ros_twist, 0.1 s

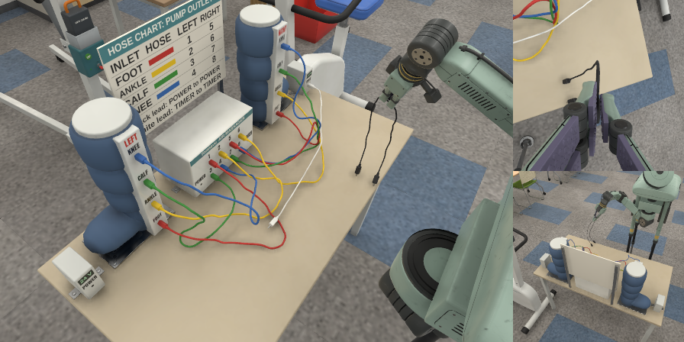R 471 -434 339, 23 -41 -88, -26 -90 35, 3. Base. Camera 323 381 913, 37 -54 -76, -81 -58 2

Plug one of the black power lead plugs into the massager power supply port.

twist: {linear: {x: 0.007, y: 0.138, z: -0.138}, angular: {x: 0.27, y: 0.13, z: -0.01}}
gripper: {position: 0.000}
cmd_vel: {linear: {x: 0.000, y: 0.000}, angular: {z: 0.00}}
